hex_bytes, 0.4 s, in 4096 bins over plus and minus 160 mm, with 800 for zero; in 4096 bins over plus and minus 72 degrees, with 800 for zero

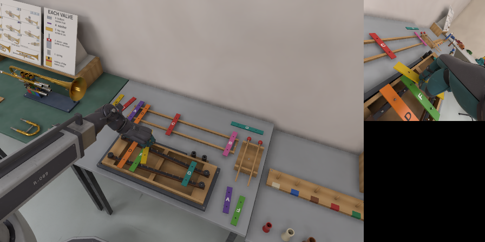R -149 895 634, 6 100 3, 99 -6 -10, 4, tips 16 40 120, 23 55 121, 6 62 123, -8 29 64, -17 31 57. Base. Camera 1000, 0 76 65, 100 -1 0

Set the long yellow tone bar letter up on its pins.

75560385E7E67D99A7FE7800800800800800800800800800800800800800800800800800800
